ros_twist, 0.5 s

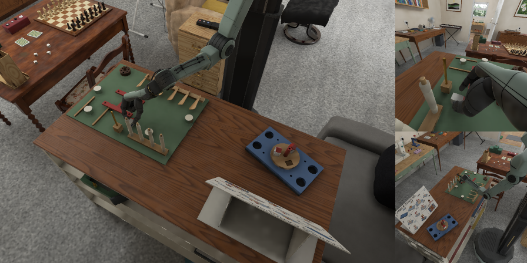R 686 -340 934, 49 -6 -87, -15 -99 -1, 19, tips 19 30 149, 20 82 150, 8 53 89, -13 48 80. Base. Camera 1226 194 1851, -53 -20 -82, -38 92 2

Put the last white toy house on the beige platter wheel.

twist: {linear: {x: 0.000, y: -0.001, z: -0.048}, angular: {x: 0.01, y: 0.00, z: 0.00}}
gripper: {position: 0.019}
thumb: {thumb_x: 0.000, thumb_y: 0.000, thumb_z: 0.000}
index: {index_x: 0.000, index_y: 0.000, index_z: 0.000}
middle: {middle_x: 0.000, middle_y: 0.000, middle_z: 0.000}
ring: {ring_x: 0.000, ring_y: 0.000, ring_z: 0.000}
cmd_vel: {linear: {x: 0.000, y: 0.000}, angular: {z: 0.000}}
